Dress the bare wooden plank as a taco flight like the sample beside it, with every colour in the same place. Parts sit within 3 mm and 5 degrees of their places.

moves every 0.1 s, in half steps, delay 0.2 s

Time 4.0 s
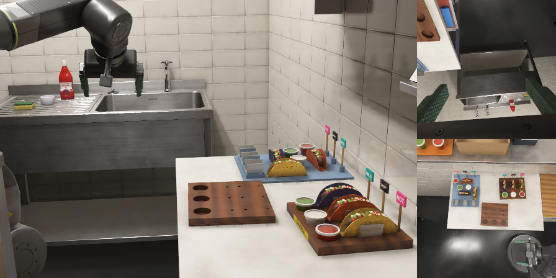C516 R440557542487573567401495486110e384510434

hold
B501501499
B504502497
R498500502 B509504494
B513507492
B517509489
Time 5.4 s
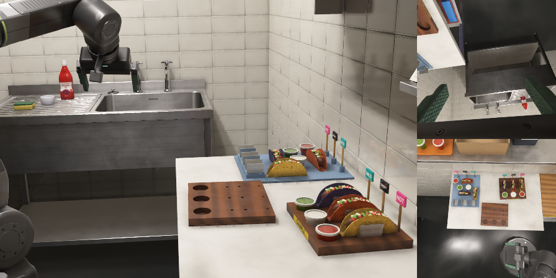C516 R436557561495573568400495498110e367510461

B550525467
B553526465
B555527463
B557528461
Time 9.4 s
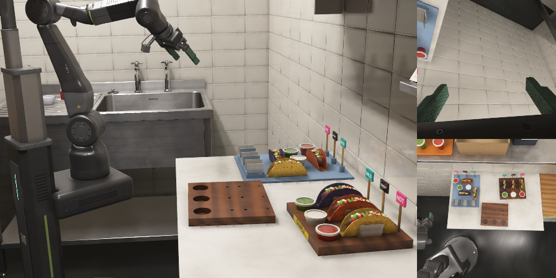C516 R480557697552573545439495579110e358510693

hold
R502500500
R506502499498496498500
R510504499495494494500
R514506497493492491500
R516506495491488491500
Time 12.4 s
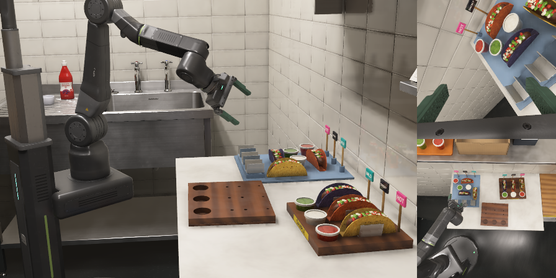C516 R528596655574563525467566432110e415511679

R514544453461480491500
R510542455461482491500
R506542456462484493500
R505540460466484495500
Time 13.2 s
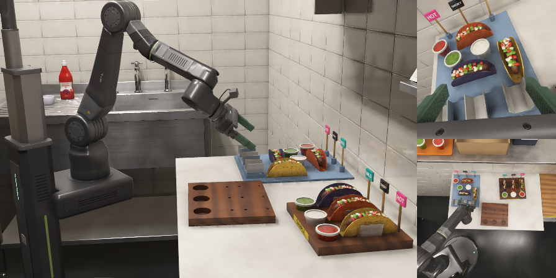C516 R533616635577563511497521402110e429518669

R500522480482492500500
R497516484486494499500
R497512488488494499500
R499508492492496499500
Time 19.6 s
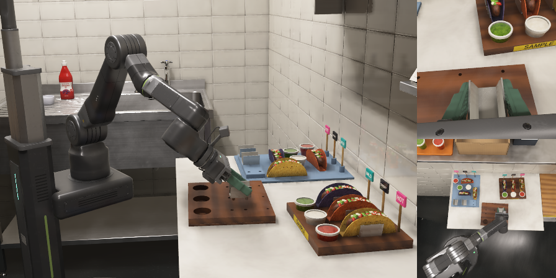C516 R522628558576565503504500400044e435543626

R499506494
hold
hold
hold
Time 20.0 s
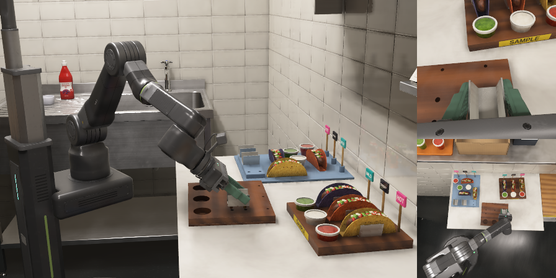C516 R521630553576565502503500400044e436545624

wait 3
R502498502
hold
R500498502
hold
hold
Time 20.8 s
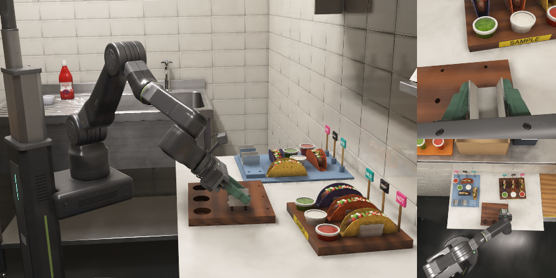C516 R521630554576565502503500400044e436545624

hold
R500500504500498500500
R500504504
R500508502
R500510502
R500510502
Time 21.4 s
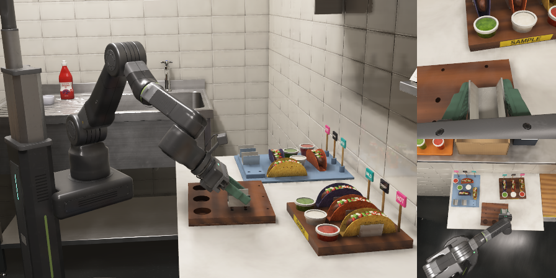C516 R521631554576565503504500400044e436546624

R500510502
R500508502
R500508502
hold
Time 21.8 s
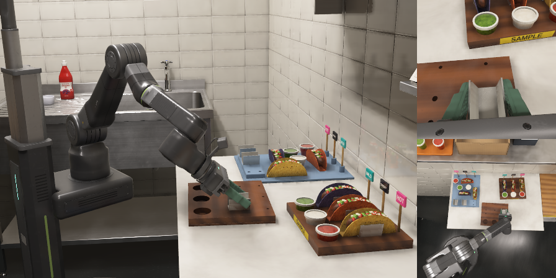C516 R521634554576565503504500400044e436547623

hold
R498500502500500500518
hold
hold
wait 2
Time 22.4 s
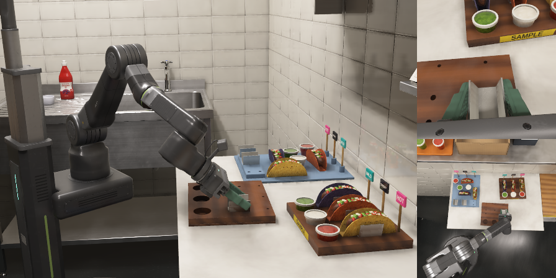C516 R521634554576565503504500400044e436547623

hold
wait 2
R502482504
R502462504
R499436506
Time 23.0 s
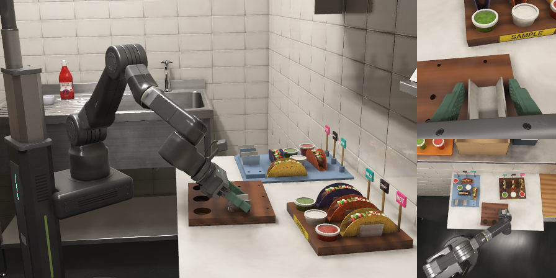C516 R521634554576565503504500400062e436547623

R501418512
R503414536
R507424563
R511448585
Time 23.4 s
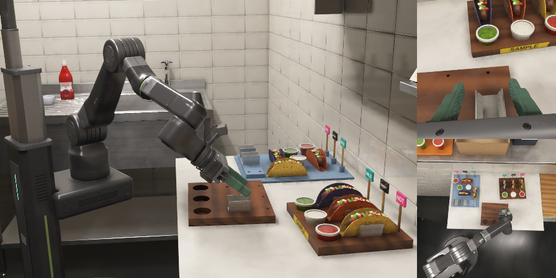C516 R521620556576565503504500400062e433539629

R513476602500498502500
R513496607
R511508607
R511514605
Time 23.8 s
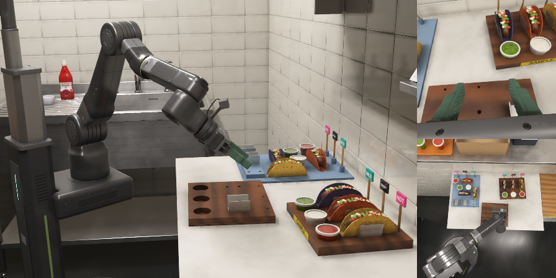C516 R524611575576565503504500400062e431528644

R511516605
R511516607
R511514607500498500500
R513514605
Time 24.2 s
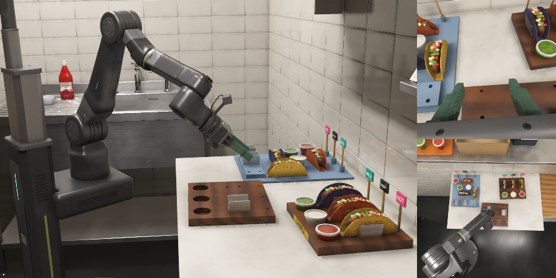C516 R526614598576565503504500400062e429522656

R511516605
R511516605
R511516605
R509520601500498502500
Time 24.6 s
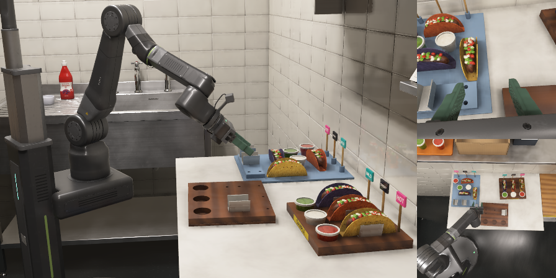C516 R529618621576565504505500400062e428518666

R508524593
R505526577
R503526558
R501522536
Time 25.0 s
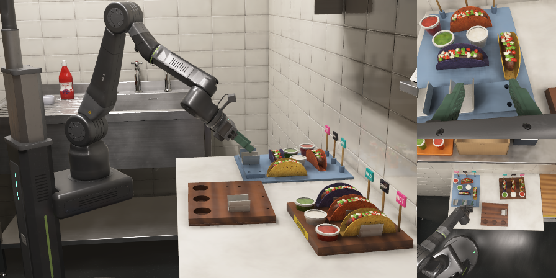C516 R532623642575566504506500400062e430517674

R498518522
hold
hold
R498498500
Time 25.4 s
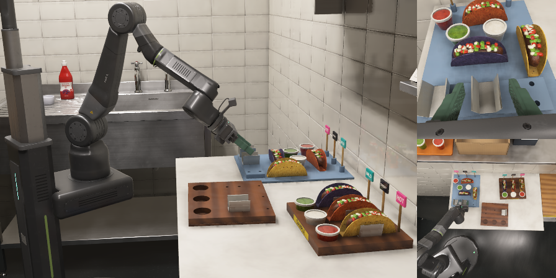C516 R532627650575566504506500400062e432518675

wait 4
R498498500
hold
hold
hold
R506510503
R514520501
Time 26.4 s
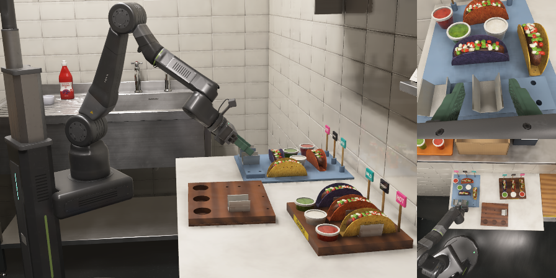C516 R532627649575566504506500400062e432518675

R520526502502498498500
R520524504
R514520501500500500500
R508512503
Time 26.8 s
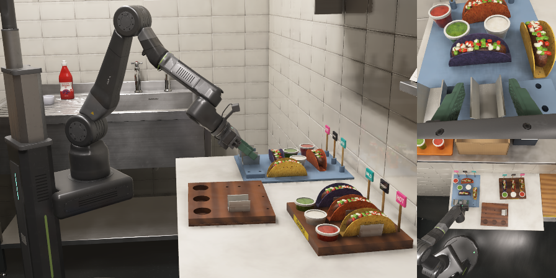C516 R536633650576565505506501400062e437521673

R502504502
hold
R498498500500500500474
hold
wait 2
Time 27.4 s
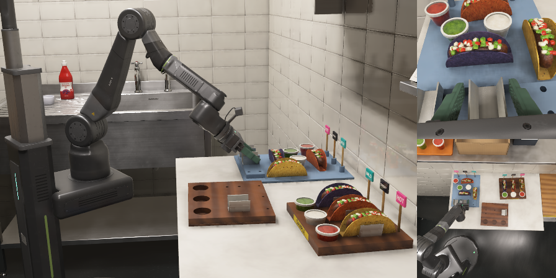C516 R537634650575566505506500400062e439522673

hold
hold
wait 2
R498490502
R498482502
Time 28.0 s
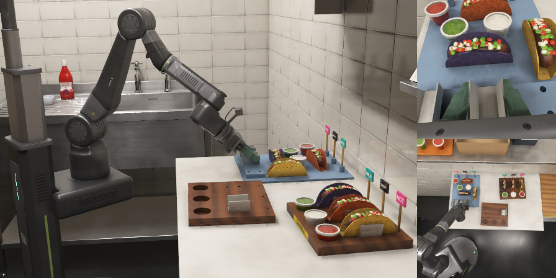C516 R537634650575566505506500400044e439522673

R498474502
R498470496
R492472471
R485476443
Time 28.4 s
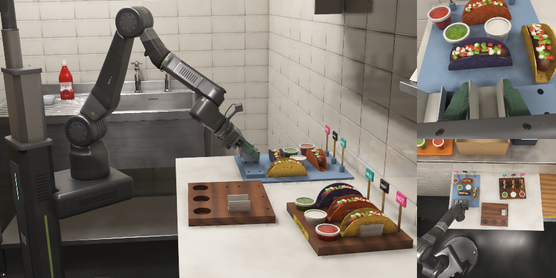C516 R537630649575566505506500400044e436520674

R479484414500502498500
R476492400
R475498393500502500500
R473498393
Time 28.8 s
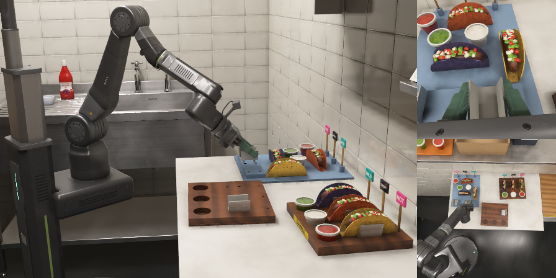C516 R533626632576565505506501400044e434521667

R473500393498502500500
R473500393498502500500
R475502393
R475502393500502500500
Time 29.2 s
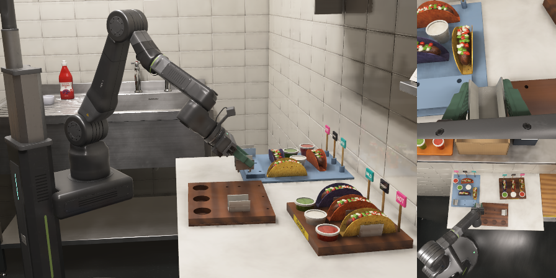C516 R528627608576565504505500400044e434524655

R475502397
R476502404
R481506418498502500500
R485508437
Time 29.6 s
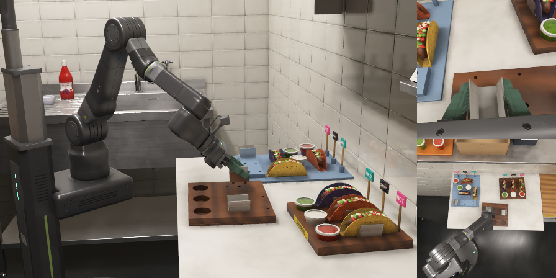C516 R522627585575565504504501400044e433530642

R491510461
R494510479
R497508494
hold
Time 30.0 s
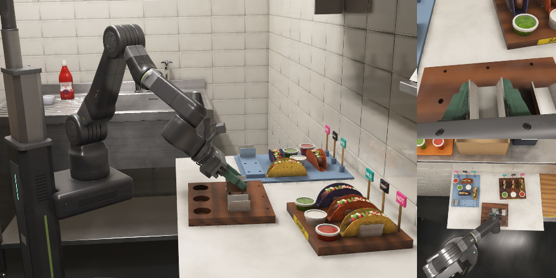C516 R520630575576565503503500400044e434534636

hold
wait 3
R502498504
hold
hold
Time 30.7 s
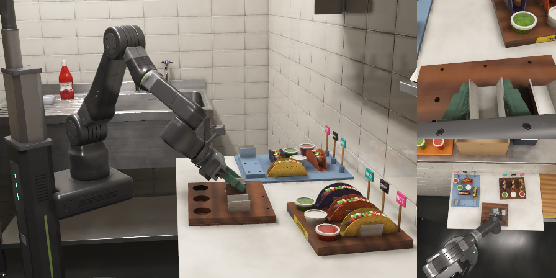C516 R520630575576565502503500400044e434534636

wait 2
R498500504
R498504504502500500500
R500508502
R500510500
R500510502
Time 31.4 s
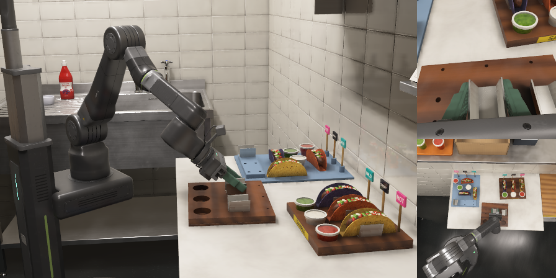C516 R520631575576565503503501400044e434535636

R498510502
R498510502
R500508502
R500504502
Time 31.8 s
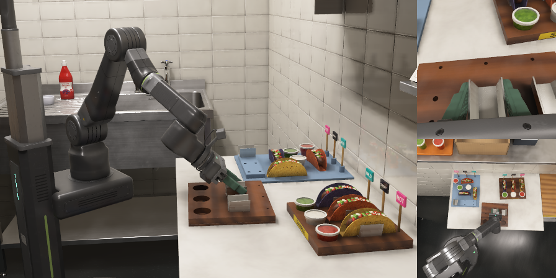C516 R520634575576565503503501400044e435536635

hold
hold
R500500502500500500518
hold
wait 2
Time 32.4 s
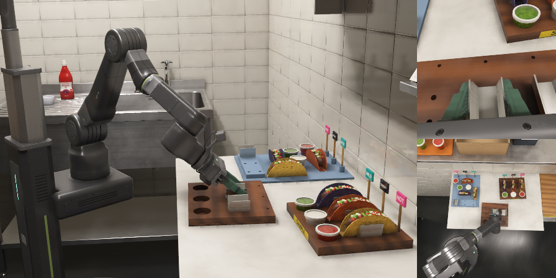C516 R520634575576565503503501400044e435536634

hold
hold
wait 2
R498482502
R498460502
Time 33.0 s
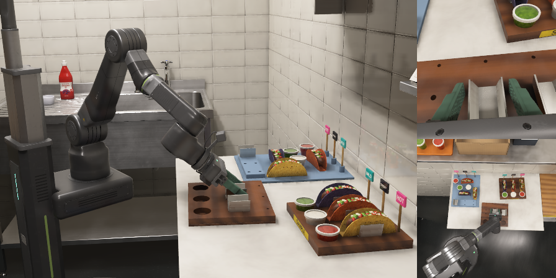C516 R520635575576565503503501400062e435536634

R500432504500500502500
R501412510
R502402524498500502500
R504410545500498502500
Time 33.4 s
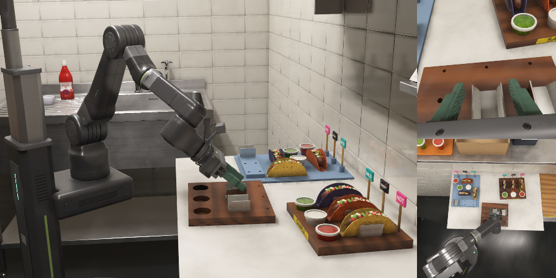C516 R520624575575566503503501400062e432531640

R508448573500498502500
R512490597500498504500
R513512609
R511516611500500502500
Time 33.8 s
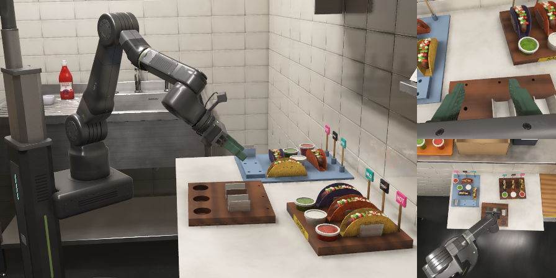C516 R521609587574567503504501400062e427522652

R511516611500500502500
R511516611500498504500
R511516609
R511516609500500502500
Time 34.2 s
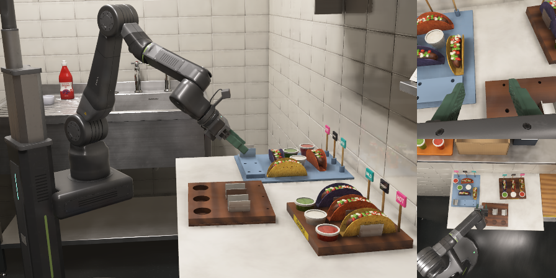C516 R524613612572569503504500400062e426518664

R511514609500500502500
R511516609500498504500
R511516609
R511516609500498502500
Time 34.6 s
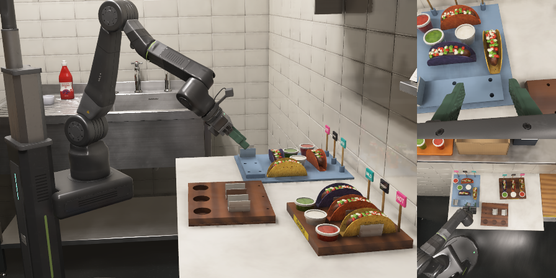C516 R527617635571570503505500400062e425515675

R509516605500498502500
R508518599
R505526581500500502500
R503532558
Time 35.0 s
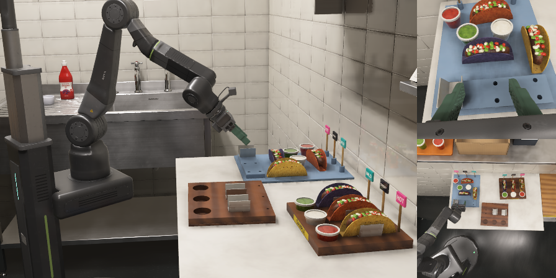C516 R529621659569572504506500400062e426514684

R501528536
R498520520
R495510510
hold
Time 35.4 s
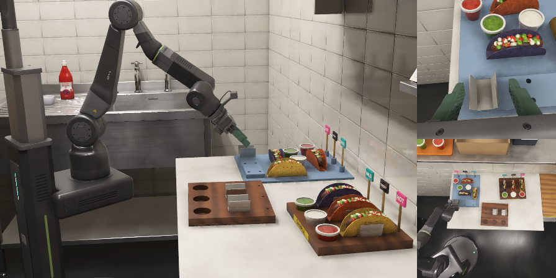C516 R530627670569572504506500400062e430516687

hold
hold
hold
hold
R498498500
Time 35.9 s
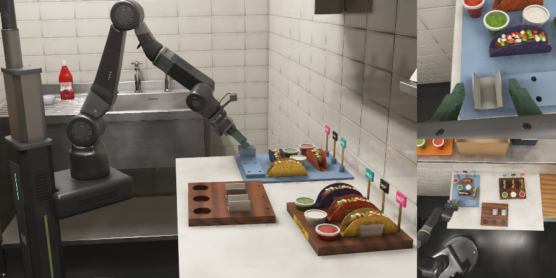C516 R530628671569572504506500400062e430516687

hold
R498498500
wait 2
R506508503
R514518503502500502500
R518526502
R518526502500498500500
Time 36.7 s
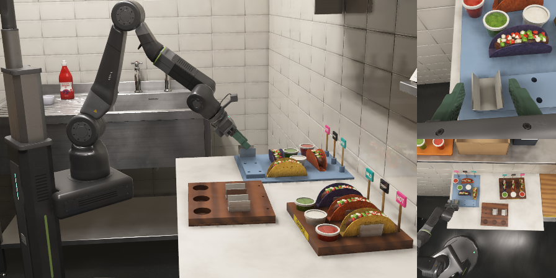C516 R532630671568573504506500400062e433517687

R514520501
R510510501
hold
R498500502
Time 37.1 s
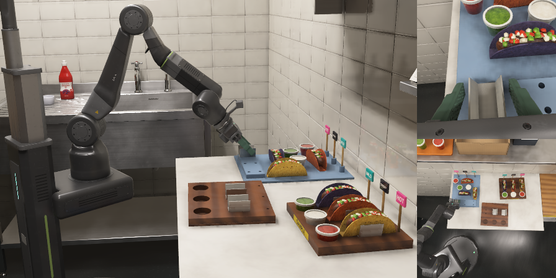C516 R535635671568573505507500400062e438520686

R498498502500500500474
hold
hold
hold
